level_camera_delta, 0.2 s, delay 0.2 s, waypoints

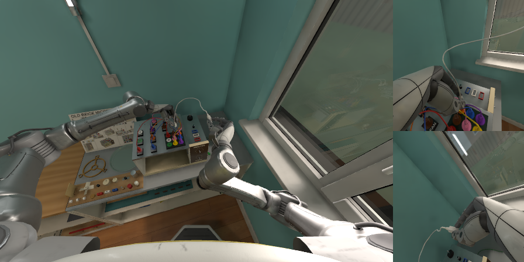R 64 389 397, -49 28 83, 86 -1 51, 0, tips 17 39 134, 18 62 135, 7 48 68, -11 47 60. L -121 516 510, 42 87 -25, -51 0 -86, 0, tips 17 -39 134, 17 -60 135, 7 -48 68, -11 -46 60. Base. Head 0 49. Camera 1636, 0 75 66, 100 0 0

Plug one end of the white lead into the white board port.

R466586493486502492501t499509497i501492497m500500500r500499500 L466504485500499500500t503471487i505528486m500500500r500501501 B500500500 E499500
